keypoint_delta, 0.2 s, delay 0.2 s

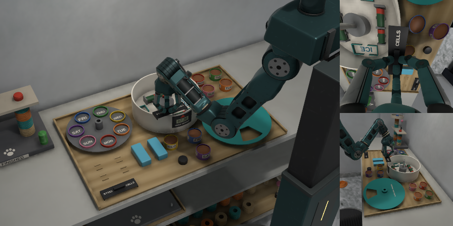R -6 1178 1342, 0 100 -1, 5 0 -100, 12, tips 0 -15 152, 12 7 152, -12 7 152. Base. Camera 1333, 0 67 74, 100 0 0

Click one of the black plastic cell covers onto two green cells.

R517522575501499489500499512t500505498i493496496m506496497 B500500500
